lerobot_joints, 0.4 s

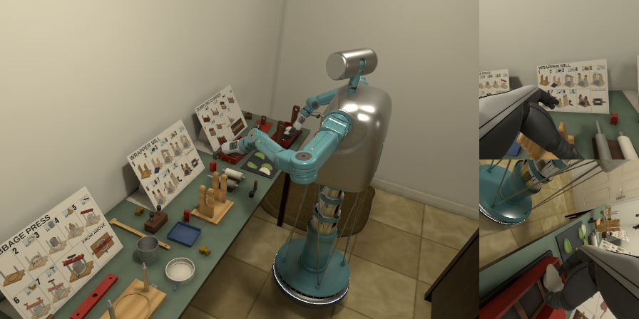R joints -2 77 -28 120 68 -34 -74, 365 -334 92, 54 -20 -82, -3 96 -26, 22, tips 15 21 124, 15 72 125, 6 43 69. L joints 15 90 -21 128 50 -47 94, 449 346 276, 25 -44 -86, -87 -49 0, 96, tips 15 12 123, 21 -106 124, 4 -106 125. Torso joints 403. Base. Camera -127 1557 1175, 33 -76 -56, -90 -44 7
{"right_j1.pos": -1.8, "right_j2.pos": 76.6, "right_j3.pos": -27.9, "right_j4.pos": 119.7, "right_j5.pos": 68.1, "right_j6.pos": -34.1, "right_j7.pos": -73.7, "right_grip.pos": 23, "right_thumb_x.pos": 14.9, "right_thumb_y.pos": 20.9, "right_thumb_z.pos": 124.3, "right_index_x.pos": 15.0, "right_index_y.pos": 72.3, "right_index_z.pos": 125.3, "right_middle_x.pos": 6.5, "right_middle_y.pos": 43.2, "right_middle_z.pos": 69.2, "left_j1.pos": 14.9, "left_j2.pos": 89.7, "left_j3.pos": -21.0, "left_j4.pos": 128.4, "left_j5.pos": 49.8, "left_j6.pos": -47.4, "left_j7.pos": 94.3, "left_grip.pos": 100, "left_thumb_x.pos": 15.2, "left_thumb_y.pos": 12.1, "left_thumb_z.pos": 123.1, "left_index_x.pos": 21.2, "left_index_y.pos": -105.7, "left_index_z.pos": 124.2, "left_middle_x.pos": 4.1, "left_middle_y.pos": -106.2, "left_middle_z.pos": 125.3, "t1.pos": 402.9, "forward.pos": 0.0, "left.pos": 0.0, "turn_left.pos": 0.0}

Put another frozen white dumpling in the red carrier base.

{"right_j1.pos": 4.0, "right_j2.pos": 72.3, "right_j3.pos": -27.2, "right_j4.pos": 108.0, "right_j5.pos": 78.8, "right_j6.pos": -38.9, "right_j7.pos": -89.0, "right_grip.pos": 8, "right_thumb_x.pos": 15.4, "right_thumb_y.pos": 25.8, "right_thumb_z.pos": 123.7, "right_index_x.pos": 15.6, "right_index_y.pos": 67.2, "right_index_z.pos": 124.6, "right_middle_x.pos": 6.5, "right_middle_y.pos": 43.2, "right_middle_z.pos": 69.1, "left_j1.pos": 14.9, "left_j2.pos": 89.6, "left_j3.pos": -21.1, "left_j4.pos": 128.4, "left_j5.pos": 49.6, "left_j6.pos": -47.4, "left_j7.pos": 94.3, "left_grip.pos": 100, "left_thumb_x.pos": 15.1, "left_thumb_y.pos": 11.9, "left_thumb_z.pos": 123.1, "left_index_x.pos": 21.2, "left_index_y.pos": -105.6, "left_index_z.pos": 124.3, "left_middle_x.pos": 4.1, "left_middle_y.pos": -106.1, "left_middle_z.pos": 125.3, "t1.pos": 403.5, "forward.pos": 0.0, "left.pos": 0.0, "turn_left.pos": 0.0}
